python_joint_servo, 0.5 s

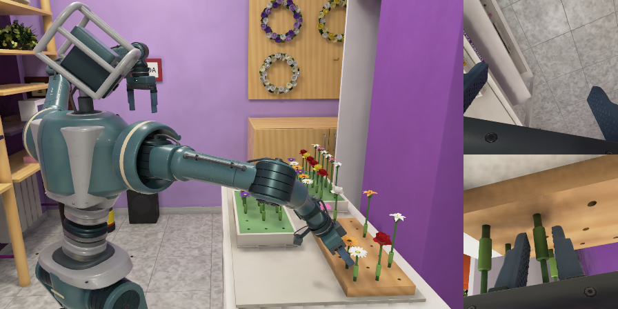R joints 83 88 -114 95 40 -50 90, 410 -625 75, 35 -51 -79, 81 58 -1, 26. L joints 140 39 -104 100 131 -102 60, 374 164 465, 0 0 -100, 0 100 0, 110. Torso joints 492. Base. Camera -521 -838 639, 80 54 -26, 55 -83 0
right.servo_j([1.447, 1.529, -1.992, 1.660, 0.706, -0.875, 1.579])
right.gripper.move(0.026)
left.servo_j([2.447, 0.681, -1.819, 1.742, 2.285, -1.777, 1.051])
left.gripper.move(0.110)
torso.move(0.492)
base.move(0.000, 0.000, 0.000)

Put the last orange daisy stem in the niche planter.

right.servo_j([1.447, 1.532, -1.991, 1.662, 0.707, -0.875, 1.576])
right.gripper.move(0.000)
